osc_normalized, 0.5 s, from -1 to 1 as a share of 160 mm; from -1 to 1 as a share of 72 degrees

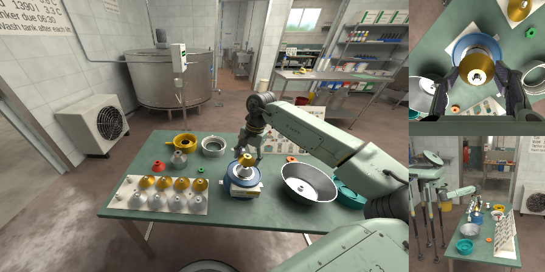R 668 -149 174, 0 0 -100, 65 76 0, 74. Base. Camera 244 5 588, 81 5 -58, 6 -100 0

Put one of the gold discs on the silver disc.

[0.000, 0.000, -0.050, 0.000, 0.000, 0.000, -0.14, 0.000, 0.000, 0.000]
